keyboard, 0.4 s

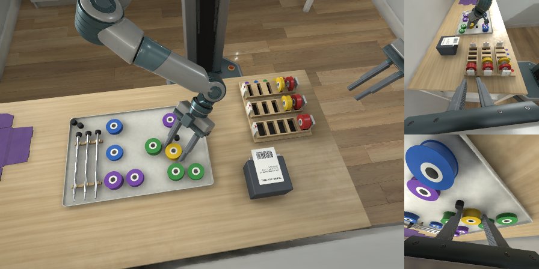R -80 764 303, -47 74 -48, 72 0 -70, 62. L 499 620 450, -63 74 -22, -32 1 95, 28. Base. Camera 786, 2 90 43, 100 -2 0

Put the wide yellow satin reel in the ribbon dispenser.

R> a1 x17
